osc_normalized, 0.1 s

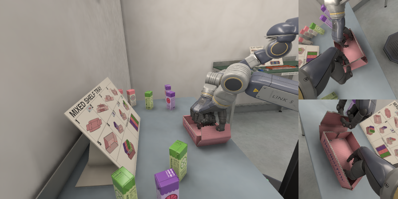R 530 -18 898, 0 0 -100, 77 64 1, 17, tips 15 24 124, 15 69 125, 7 43 74, -10 40 66, -21 39 60. L 532 121 961, -4 18 -98, -21 96 18, 0, tips 17 -34 107, 20 -48 107, 6 -45 63, -10 -43 56, -22 -42 51. Base. Camera 774 584 1293, 1 -93 -37, -100 2 -7

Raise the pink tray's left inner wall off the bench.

[0.000, 0.000, 0.000, 0.000, 0.000, 0.000, 0.57, 0.000, 0.000, 0.000, 0.000, 0.000, 0.000, 0.000, 0.000, 0.000, 0.000, 0.000, 0.000, 0.000, 0.000, 0.000, -0.007, 0.029, -0.009, -0.017, 0.003, -0.005, 1.00, 0.000, 0.000, 0.000, 0.000, 0.000, 0.000, 0.000, 0.000, 0.000, 0.000, 0.000, 0.000, 0.000, 0.000, 0.000, 0.000, 0.000, 0.000]
